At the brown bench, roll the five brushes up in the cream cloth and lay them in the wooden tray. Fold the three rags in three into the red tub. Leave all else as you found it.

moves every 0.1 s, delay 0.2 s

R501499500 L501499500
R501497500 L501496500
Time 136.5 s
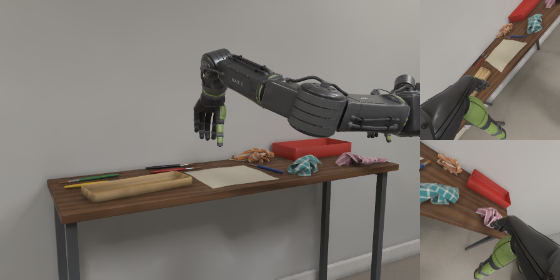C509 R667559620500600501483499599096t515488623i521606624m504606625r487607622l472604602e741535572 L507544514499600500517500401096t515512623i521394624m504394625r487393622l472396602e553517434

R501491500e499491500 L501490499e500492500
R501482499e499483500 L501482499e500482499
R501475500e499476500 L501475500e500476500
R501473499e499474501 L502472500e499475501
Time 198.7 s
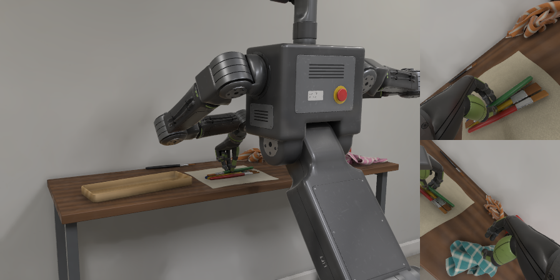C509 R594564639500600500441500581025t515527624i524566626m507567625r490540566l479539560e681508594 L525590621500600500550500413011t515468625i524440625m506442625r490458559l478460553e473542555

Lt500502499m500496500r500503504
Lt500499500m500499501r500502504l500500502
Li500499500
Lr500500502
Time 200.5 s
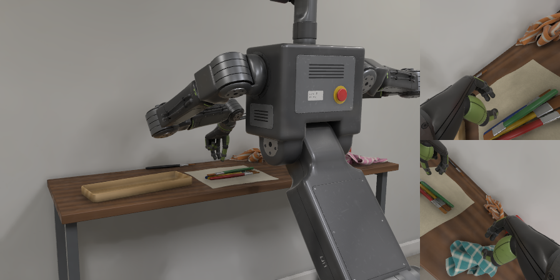C509 R594564639500600500441500581025t515527624i524566626m507567625r490540566l479539560e681508594 L512579627497600505547506412023t514473624i524434625m506434626r490460566l479461560e464534553

L465497515504502502500
L465496515504502502500
L465496515505502502500e489492491
L465497515505502502500
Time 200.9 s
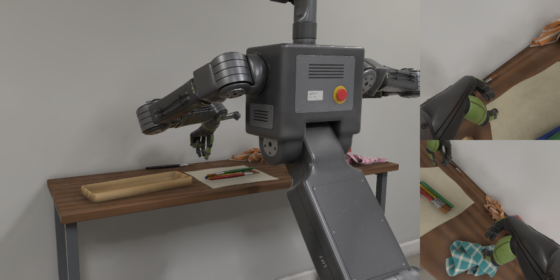C509 R594564639500600500441500581025t515527624i524566626m507567625r490540566l479539560e681508594 L496578635494599510544512411023t514473624i524434625m506434626r490460566l479461560e459532548

L465498515504502502500
L467501516504502501500
L468504517504501501500
L471510517503500501500
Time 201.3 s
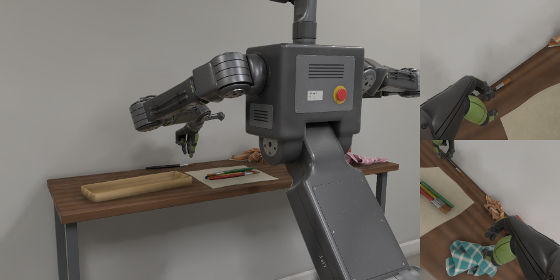C509 R594564639500600500441500581025t515527624i524566626m507567625r490540566l479539560e682508594 L481577642492598517541518411023t514473624i524434625m506434626r490460566l479461560e456529545

L475514517502500501500
L479515516502501501500e506502507
L482513513502501501500e506501508
L486509510502500501500
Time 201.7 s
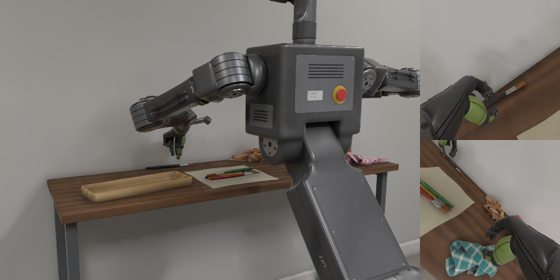C509 R594564639500600500441500581025t515527624i524566626m507567625r490540566l479539560e682508594 L470582651491598520540522411023t514473624i524434625m506434626r490460566l479461560e458530547

L491506506
L495503503
hold
hold
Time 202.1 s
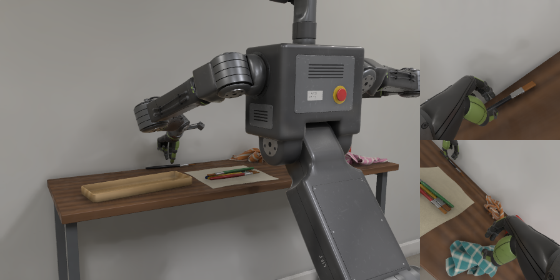C509 R594564639500600500441500581025t515527624i524566626m507567625r490540566l479539560e682508594 L464586655490597522539524411023t514473624i524434625m506434626r490460566l479461560e460531549

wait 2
L500500499
L500502499501500500500
L500503500
L499503500501500500500
